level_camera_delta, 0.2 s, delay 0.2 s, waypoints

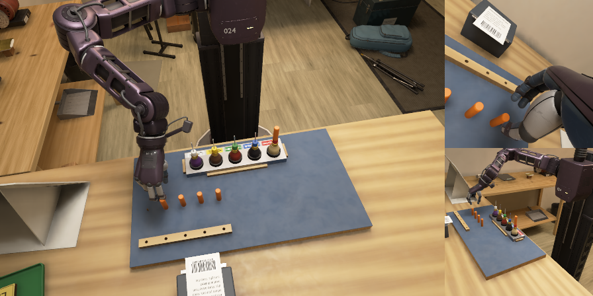R -180 606 327, -1 100 -2, -11 -2 -99, 29, tips 13 18 105, 20 61 106, 5 60 106, -9 33 56, -18 33 50. Base. Camera 719, -5 81 59, 100 6 0

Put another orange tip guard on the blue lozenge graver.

R489514494499501500501t500500500i500501500m500500500r500500500l500501499 B500500500
